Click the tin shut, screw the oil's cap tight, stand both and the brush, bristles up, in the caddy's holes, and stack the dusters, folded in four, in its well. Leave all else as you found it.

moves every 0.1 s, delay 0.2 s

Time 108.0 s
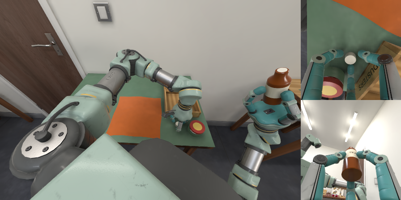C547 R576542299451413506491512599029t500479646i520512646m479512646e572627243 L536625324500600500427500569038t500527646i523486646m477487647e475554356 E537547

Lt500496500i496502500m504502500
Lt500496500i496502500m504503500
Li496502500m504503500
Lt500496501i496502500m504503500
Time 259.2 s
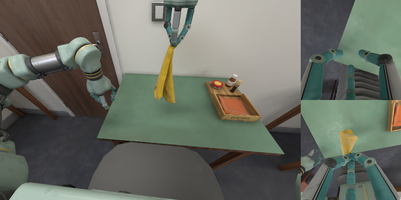C547 R521531351501600500568499427000t500494647i507502648m491506648e562489296 L447596338500600500566500575043t500529647i525485646m475485647e384544307 E505547

hold
hold
hold
hold
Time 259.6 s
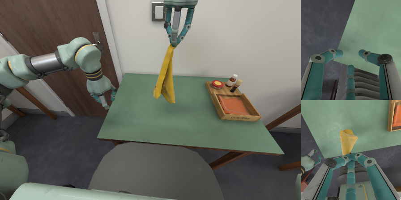C547 R521531351501600500568499427000t500494647i507502648m491506648e562489296 L447596338500600500566500575043t500529647i525485646m475485647e384544307 E505547

hold
hold
hold
hold
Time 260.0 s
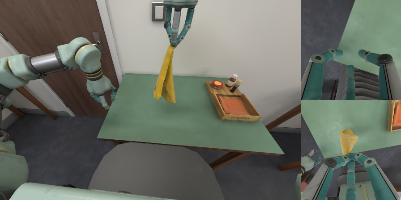C547 R521531351501600500568499427000t500494647i507502648m491506648e562489296 L447596338500600500566500575043t500529647i525485646m475485647e384544307 E505547

hold
hold
hold
hold
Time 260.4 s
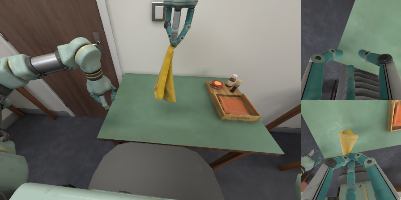C547 R521531351501600500568499427000t500494647i507502648m491506648e562489296 L447596338500600500566500575043t500529647i525485646m475485647e384544307 E505547

hold
hold
hold
hold
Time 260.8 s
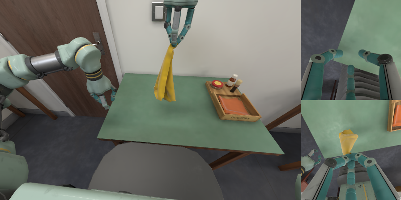C547 R521531351501600500568499427000t500494647i507502648m491506648e562489296 L447596338500600500566500575043t500529647i525485646m475485647e384544307 E505547

hold
hold
hold
hold
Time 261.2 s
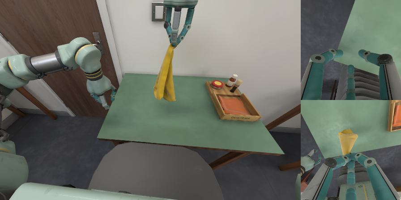C547 R521531351501600500568499427000t500494647i507502648m491506648e562489296 L447596338500600500566500575043t500529647i525485646m475485647e384544307 E505547

hold
hold
hold
hold
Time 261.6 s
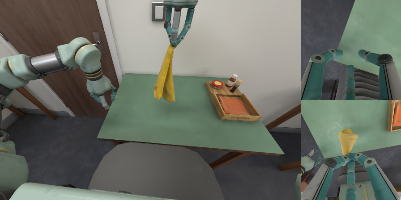C547 R521531351501600500568499427000t500494647i507502648m491506648e562489296 L447596338500600500566500575043t500529647i525485646m475485647e384544307 E505547

hold
hold
hold
hold
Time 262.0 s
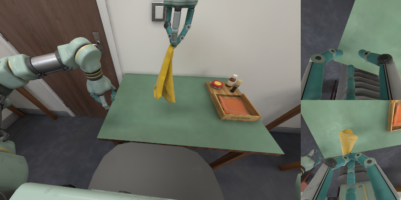C547 R521531351501600500568499427000t500494647i507502648m491506648e562489296 L447596338500600500566500575043t500529647i525485646m475485647e384544307 E505547

hold
hold
hold
L505497496500506502500t500506500i505497501m495497500
L511495492501514504500
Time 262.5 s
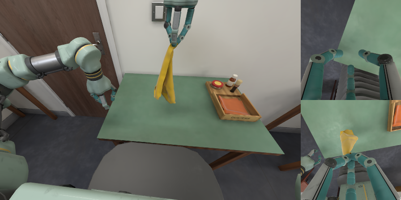C547 R521531351501600500568499427000t500494647i507502648m491506648e562489296 L447596338500600500566500575043t500529647i525485646m475485647e384544307 E505547

L518491487502524507500
R502499498 L524489482503532509500i502499500
L527487479503537510500
L529487478503540511500
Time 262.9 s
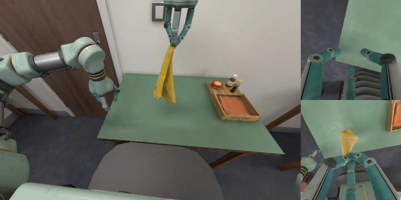C547 R521531351501600500568499427000t500494647i507502648m491506648e562489296 L450594336496600502577502564053t500535647i530483647m470483647e387542309 E505547

L529487478503541511500
L530487478503541512500
L531487479503541512500
L533488479503541512500
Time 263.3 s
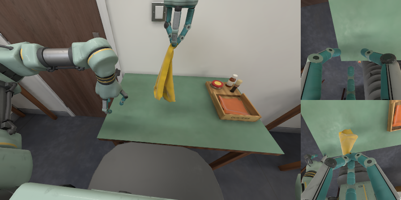C547 R521531351501600500568499427000t500494647i507502648m491506648e562489296 L458591329487599509596510527054t500535647i530482647m470482647e395535314 E505547

L536488481503541511500
L538489482503541511500
L541489484503541511500
L545490486503541511500
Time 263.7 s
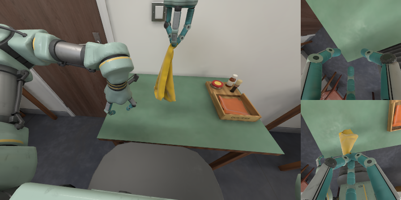C547 R521531351501600500568499427000t500494647i507502648m491506648e562489296 L468587324481596520596522484054t500535647i530482647m470482647e409526320 E505547

L550491489503541511500
L554492492503541512500
L557492494503541512500
L558493495503541511500
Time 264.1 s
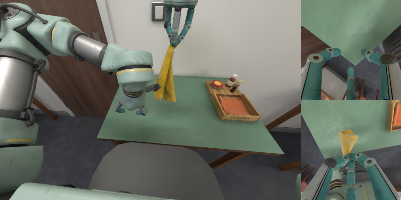C547 R521531351501600500568499427000t500494647i507502648m491506648e562489296 L482584320481593532577534446054t500535647i530482647m470482647e426517323 E505547

L558493495503541511500e554486496
L555493495503539510500
L546494496503532508500
L535495497502525506500
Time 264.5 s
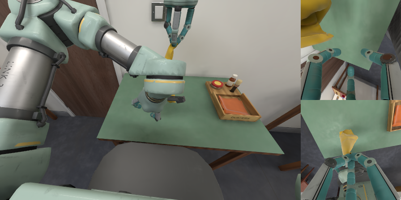C547 R521531351501600500568499427000t500494647i507502648m491506648e562489296 L500582319486589542541544420054t500535647i530482647m470482647e445510322 E505547

L521497498501515504500
hold
hold
hold
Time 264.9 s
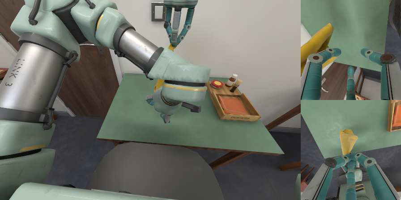C547 R521531351501600500568499427000t500494647i507502648m491506648e562489297 L511581319491588547516548414054t500535647i530482647m470482647e456507320 E505547

L500499499
hold
L500499500t500499500i499501500m501501500
L498500508t500495499i495503499m505503499
L496501517t500497500i497502500m503502500
L494503527t500495498i494503498m506503498
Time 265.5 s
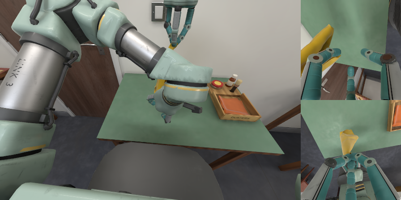C547 R521531351501600500568499427000t500494647i507502648m491506648e562489297 L511581319492588547515548414053t500535647i530483647m470483647e457507320 E505547

L493503533t500500501i501500500m500500501
L493503533t500501500i501499500m499499500
L494501530i502499501m498499501
L495500526
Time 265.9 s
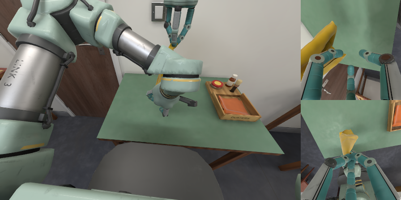C547 R521531351501600500568499427000t500494647i507502648m491506648e562489296 L510582327492588547515548413045t500531646i526485646m474485646e453508321 E505547

L496499521
L497499514
hold
hold
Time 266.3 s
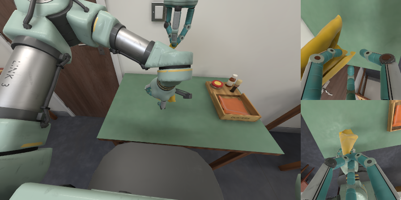C547 R521531351501600500568499427000t500494647i507502648m491506648e562489296 L508583335492588547515548413048t500532646i528484647m472484647e449510322 E505547

hold
hold
L500497499t500496500i496502500m504502500
L500496500t500495500i495503500m505503500
L500495500
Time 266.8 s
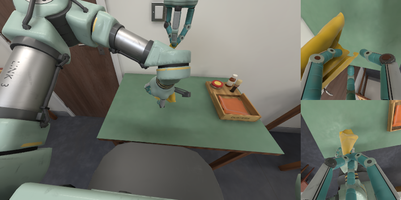C547 R521531351501600500568499427000t500494647i507502648m491506648e562489296 L508583337492588547515548414048t500532646i527484647m473484647e448510322 E505547

L500495500t500495500i495503500m505503500
Lt500495500i495503500m505503500
Lm505503500
Lt500495500i495503500m505503500
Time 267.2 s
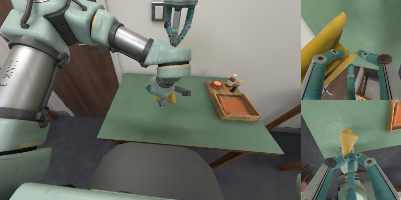C547 R521531351501600500568499427000t500494647i507502648m491506648e562489296 L508582337492588547515548414035t500526646i522487647m478487647e448509321 E505547

Lt500495500i495503500m505503500
Li495503500m505503500
Lt500495500i495503500m505503500
Lt500495500i495503500m505503500
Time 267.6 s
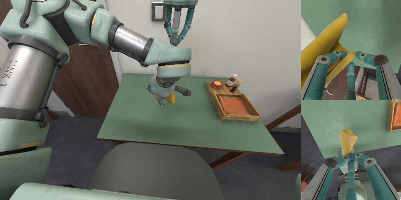C547 R521531351501600500568499427000t500494647i507502648m491506648e562489296 L508582337492588547515548414022t500520646i516491647m484491647e448509321 E505547

Li495503499m505503499
Lt500495500i495503499m505503499
Lt500495500i495503500m505503500
hold
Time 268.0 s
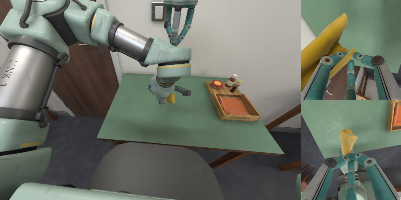C547 R521531351501600500568499427000t500494647i507502648m491506648e562489296 L508582337492588547515548414010t500515646i511494647m489494647e447509321 E505547

Lt500495500i496502500m504502500
Lt500495500i495503499m505503499
Lt500495500i494503499m506503499
Lt500494499i494504499m507504499
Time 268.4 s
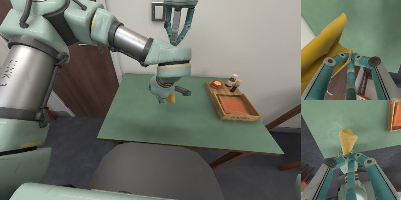C547 R521531351501600500568499427000t500494647i507502648m491506648e562489296 L508582337492588547515548414002t500510647i508495647m493496648e448509321 E505547

Lt500496499i496503498m504502498
Lt500491496i489507494m511506494
Lt500486493i483510489m516509489
Lt500484492i481512488m519511488
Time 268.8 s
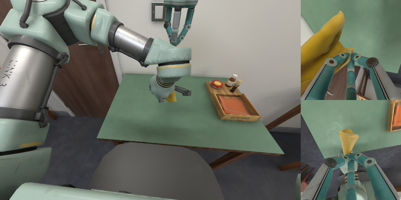C547 R521531351501600500568499427000t500494647i507502648m491506648e562489296 L508582337492588547515548414001t500509648i508495649m493496649e448509321 E505547

hold
Lt500486492
Lm517508489
hold
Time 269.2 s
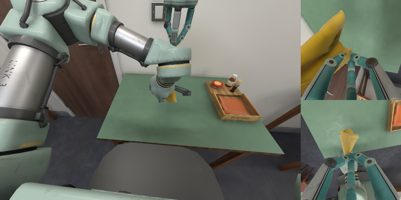C547 R521531351501600500568499427000t500494647i507502648m491506648e562489296 L508582337492588547515548414000t500508648i507494649m495499648e447509321 E505547

hold
hold
hold
hold
hold
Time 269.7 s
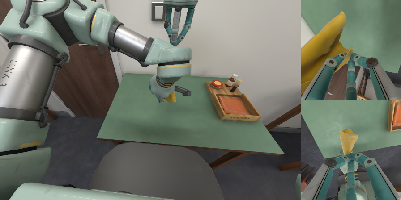C547 R521531351501600500568499427000t500494647i507502648m491506648e562489296 L508582337492588547515548414000t500508648i507494649m495499648e448509321 E505547

hold
hold
hold
hold
hold
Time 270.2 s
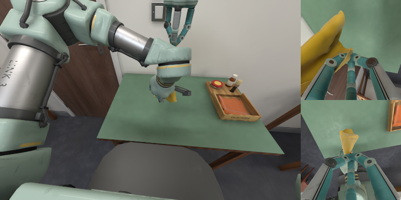C547 R521531351501600500568499427000t500494647i507502648m491506648e562489296 L508582337492588547515548414000t500508648i507494649m495499648e448509321 E505547

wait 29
R505501492500505500500 L491494496498505499500
R510505485500511500500 L481488493496509499500
R517509476500517501500 L470480490493514499500
R520514471501522501500 L463473489491517500500
R522518467500524500500 L460467489487519500500i481512487e435497487
R521523465500525500500 L459464490485519501500
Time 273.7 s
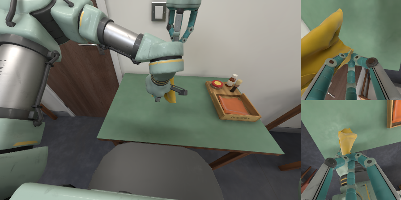C547 R523532348501600500562499421000t500494647i507502648m491506648e567489295 L504579336496589545509545411000t500508648i507494649m495499648e440508321 E505547

R519526464500525500500 L462459491482520501500
R516529464500525500500 L465457492481520503500
R512529465500525500500 L471455492479520504500
R509528467500524500500 L477456492478519505500
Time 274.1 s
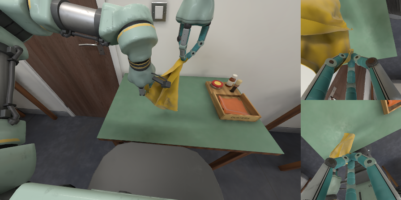C547 R530539338500600500540500408000t500494647i507502648m491506648e582491292 L492569333503595531490531406000t500508648i507494649m495498648e421506316 E505547

R505525471500521500500 L484462492481516505500
R502520476500517500500 L489470493484513504500
R501513484 L494481495
R500506491
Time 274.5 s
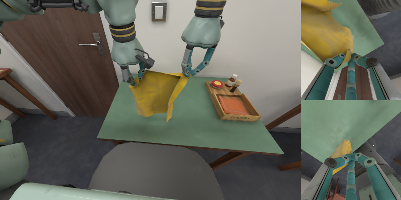C547 R533548328501600500515500401000t500494647i507502648m491506648e592494290 L484556330502600509470509405000t500508648i507494649m495498648e414502310 E505547

L499496498498502501500
hold
hold
hold
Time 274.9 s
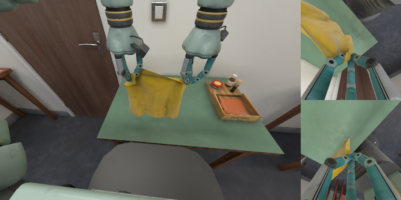C547 R533552324501600500506500400000t500494647i507502648m491506648e594496290 L482552329501600500463501407000t500508648i507494649m495498648e415500309 E505547

hold
hold
hold
R499498499500501500500
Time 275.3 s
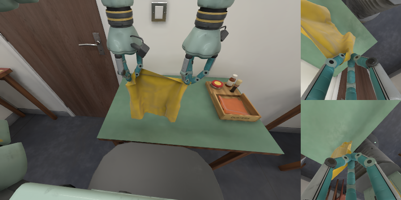C547 R533552324501600500506500400000t500494647i507502648m491506648e594496290 L482552329500600500463500407000t500508648i507494649m495498648e415499309 E505547

hold
hold
R500499499500500500500
hold
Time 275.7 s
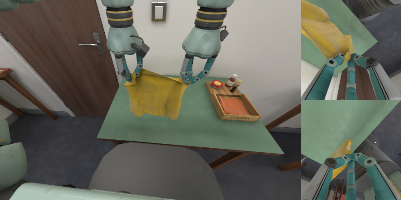C547 R533552324501600500505500400000t500494647i507502648m491506648e594496290 L482552329500600500463500407000t500508648i507494649m495498648e415499309 E505547

hold
R500499499
hold
hold
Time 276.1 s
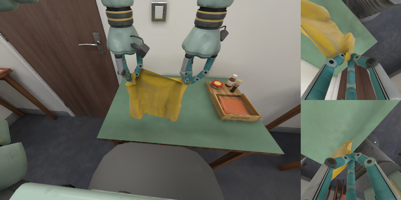C547 R533552324501600500505500400000t500494647i507502648m491506648e594496290 L482552329500600500463500407000t500508648i507494649m495498648e415499309 E505547

hold
hold
hold
hold
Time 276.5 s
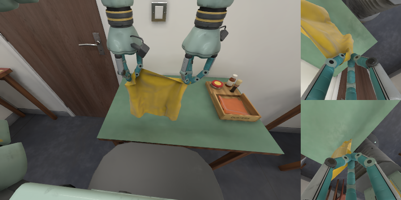C547 R533552324501600500505500400000t500494647i507502648m491506648e594496290 L482552329500600500463500407000t500508648i507494649m495498648e415499309 E505547

R501508507 L500508507500498500500
R501518516499500500500 L501518516500497500500
R502530527498500500500 L502531528499495500500
R503538535497500500500 L503539536499494500500
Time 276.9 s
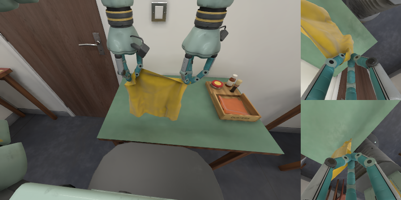C547 R533552325501600500505500400000t500494647i507502648m491506648e594496291 L482552329500600500463500407000t500508648i507494649m495498648e415500310 E505547

R504543540497500500500 L503544540499493500500
R504545541497500501500 L504545541499493500500
R504545541 L504546540499492500500
R505545540498500500500 L504546540500492500500
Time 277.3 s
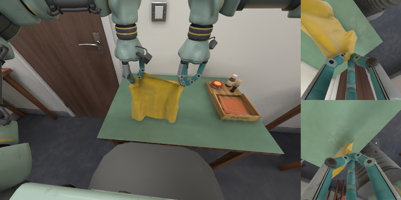C547 R534563334500600497505497400000t500494647i507502648m491506648e592503297 L483563339500600499469499405000t500508648i507494649m495498648e417506315 E505547

R505546540498500500500 L503546540500492500500
R505546541498500500500 L503546541500493500500
R504546541498500500500 L503546541499493500500
R504544540498500500500 L503545540500493500500
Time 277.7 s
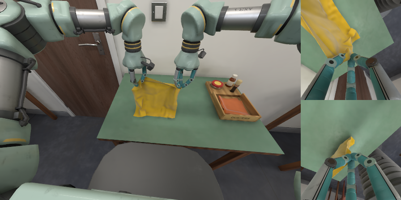C547 R535577347500600494505494400000t500494647i507502648m491506648e588512304 L484578352500600498477498403000t500508648i507494649m495498648e422516321 E505547

R503538534498500500500 L502539534500493501500
R503530527 L502530527
R502518516 L501518516500496500500
R502508507500500500500 L500509508
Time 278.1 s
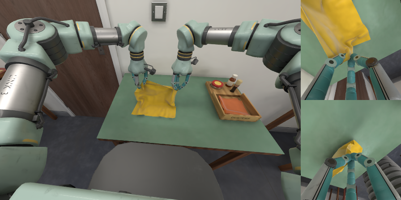C548 R536591360500600490505490401000t500494647i507502648m491506648e581523311 L485592364500600496484496401000t500508648i507494649m495498648e428525326 E505547

R501502502
hold
hold
hold
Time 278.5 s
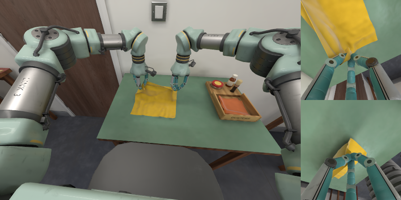C548 R537596364499599490505490401000t500494647i507502648m491506648e578527313 L486597369500600496487496401000t500508648i507494649m495498648e431529327 E505547

hold
L500498499
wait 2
R498502494502500500500 L497502494502504500500
R495507488505500499500 L493507488504510500500
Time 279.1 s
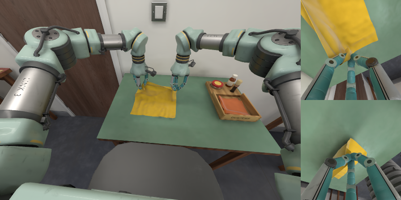C548 R536596364499599490505490401000t500494647i507502648m491506648e578527313 L486597369500600496487496401000t500508648i507494649m495498648e431529327 E505547

R490514480509501499500 L489512482506516500500
R486519474511501499500 L486515478507520500500
R484522470513501499500 L485517475508522500500
R485524468513501499500 L486519473508523500500
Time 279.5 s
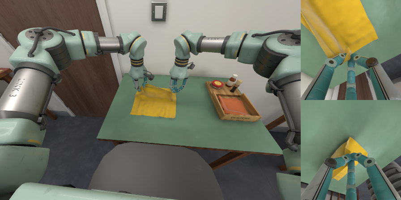C548 R535599361500600495505495400000t500494647i507502648m491506648e581527313 L484600366499600500477500403000t500508648i507494649m495498648e427529326 E505547

R487525467512501500500 L488521472508523501500
R489526467511501500500 L490522471508523501500
R492526468510500500500 L493524470508523502500
R494526469509500500500 L495525468508523502500
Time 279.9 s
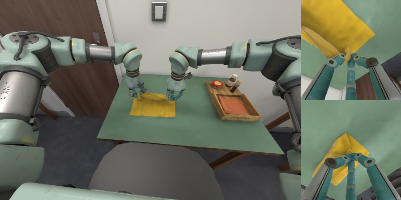C547 R530607352502600509504509400000t500494647i507502648m491506648e587529311 L479606359500600509454508412000t500508648i507494649m495498648e418531325 E505547

R496525469508500500500 L497526467508523503500
R497524470507500500500e503510501 L497526467508523503500
R498521473506500500500 L498524470507522503500
R498518477505500500500 L498521473506519503500
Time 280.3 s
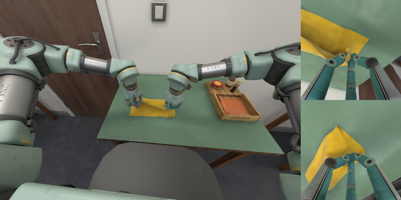C547 R528615343502598519503518402000t500494647i507502648m491506648e589532311 L478614350501598518433514427000t500508648i507494649m495498648e413533323 E505547

R499512484 L499515480505514502500
R499507490502500500500
hold
hold
